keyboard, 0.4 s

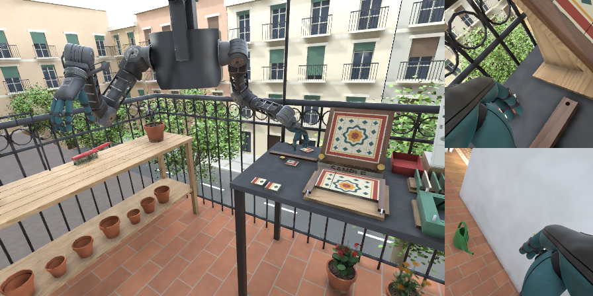R -461 158 693, 0 100 0, -8 0 -100, 96, tips 15 -12 123, 21 106 124, 4 106 125, -13 107 122. L 399 468 1150, 0 100 0, -85 0 -52, 62, tips 15 -9 125, 24 -85 126, 6 -85 125, -10 -41 66. Base. Camera 533, -2 36 93, 100 6 0

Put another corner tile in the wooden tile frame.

L> d56 f8 w67 e6
